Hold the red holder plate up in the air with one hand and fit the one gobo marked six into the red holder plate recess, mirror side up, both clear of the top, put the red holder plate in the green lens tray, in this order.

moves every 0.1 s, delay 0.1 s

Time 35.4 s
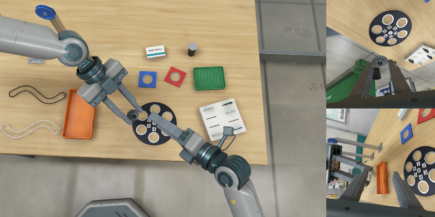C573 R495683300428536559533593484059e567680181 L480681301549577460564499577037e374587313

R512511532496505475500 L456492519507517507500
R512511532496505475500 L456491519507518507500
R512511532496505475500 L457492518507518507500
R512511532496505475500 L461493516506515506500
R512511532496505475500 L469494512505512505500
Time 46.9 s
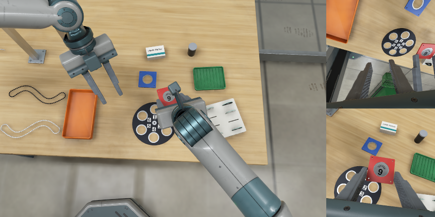C573 R509693321485583554597501526065e563637211 L464673314525588458586500551041e373584312

R559510540501515499500
R559510540501515499500 L500499498
R558512539501515499500
R554519536501514500500
R547527531502513499500
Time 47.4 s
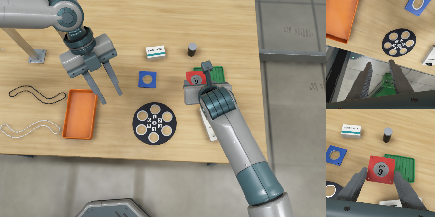C573 R532698337496583556600500506065e557638217 L464673314524588458586500551041e373584312

R532531521
R517530511501505499500
R506521503
hold
hold
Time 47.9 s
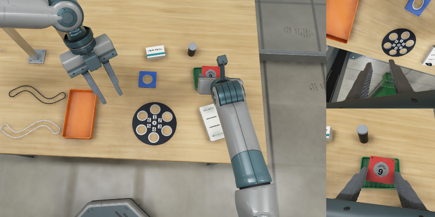C573 R545708346502583556600500495065e548644223 L464673314524588458586500551041e373584312

R499500498
hold
R499499498
hold
hold
R499498498
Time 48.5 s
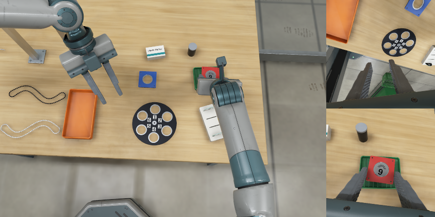C573 R545710346503582557600500495065e548644223 L464673314525588458586500551041e373584312

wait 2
R499507499
R499515500
R499520500
R499517500
R500510499
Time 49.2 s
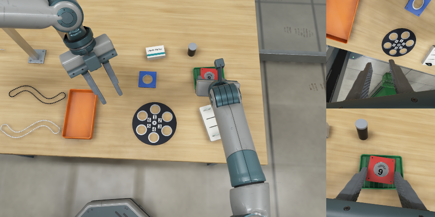C573 R544714346503582556600500495065e546646223 L464673314525588458586500551041e373584312

hold
R500501498501501500500
hold
hold
hold
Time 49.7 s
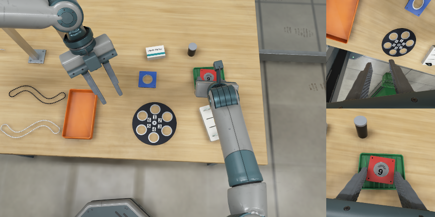C573 R544717347503582557600500494065e545648223 L464673314525588458586500551041e373584312

hold
hold
R500499498500500500507
hold
R500497498
R500487498
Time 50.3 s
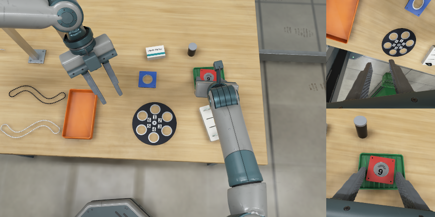C573 R544717347503582557600500494072e545648223 L464673314525588458586500551041e373584312

R500474497
R499455494
R499442491e515474495
R499442490
R499452490
